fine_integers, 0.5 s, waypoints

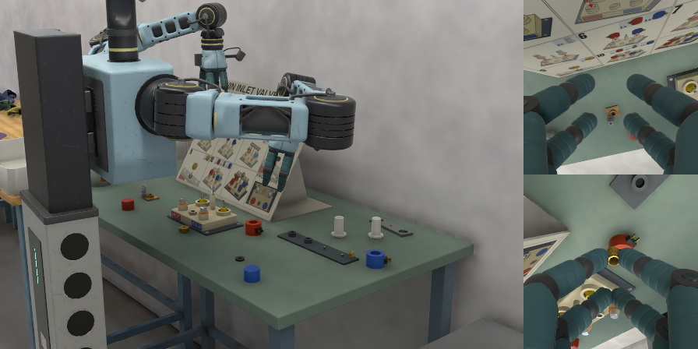R 365 -90 896, -19 14 -97, -64 -77 1, 5, tips 19 -8 131, 19 13 132, -19 7 131, -19 -6 131. L 402 283 1033, 0 0 -100, -17 -99 0, 24, tips 19 20 131, 19 -20 131, -19 -19 131, -19 19 131. Base. Camera -461 -1439 1354, 49 83 -27, 86 -51 -1
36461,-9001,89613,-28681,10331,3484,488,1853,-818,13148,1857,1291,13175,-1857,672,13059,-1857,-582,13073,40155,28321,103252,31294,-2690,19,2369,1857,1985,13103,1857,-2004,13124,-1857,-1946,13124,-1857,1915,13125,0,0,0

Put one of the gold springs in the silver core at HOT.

27921,9594,88873,-28610,10356,3511,0,1853,-214,12918,1857,326,12802,-1857,188,12840,-1857,-98,12851,40153,28417,103304,31284,-2689,26,2391,1857,1999,13179,1857,-2001,13118,-1857,-1911,13139,-1857,1948,13134,-5,-2,0
